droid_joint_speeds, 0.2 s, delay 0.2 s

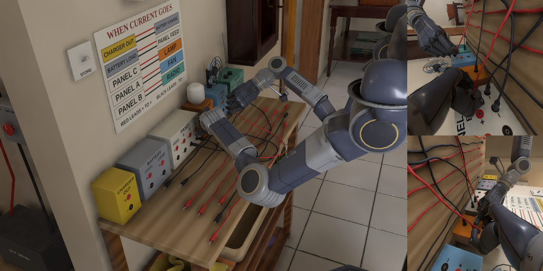R joints 11 28 10 84 48 -83 -123, 602 -213 89, 78 2 -63, -3 100 0, 2, tips 17 34 106, 19 57 108, 7 45 63, -11 43 55, -22 42 51. L joints 7 50 -56 60 59 -34 -87, 663 -80 65, 78 -10 -61, 13 99 0, 0, tips 26 -37 104, 19 -57 107, 6 -45 63, -10 -43 56, -22 -42 51. Torso joints 554. Base. Camera 61 919 757, 43 -74 -52, -88 -46 -7

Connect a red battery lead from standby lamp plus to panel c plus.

[0.00, 0.00, 0.00, 0.00, 0.00, 0.00, 0.00, 1.00, 0.000, 0.000, 0.000, 0.000, 0.000, 0.000, 0.000, 0.000, 0.000, 0.000, 0.000, 0.000, 0.000, 0.000, 0.000, 0.00, -0.01, 0.00, 0.01, -0.02, 0.00, 0.01, 1.00, 0.025, 0.083, 0.044, -0.019, -0.082, 0.059, 0.000, 0.000, 0.000, 0.000, 0.000, 0.000, 0.000, 0.000, 0.000, 0.000, 0.000, 0.000, 0.00]
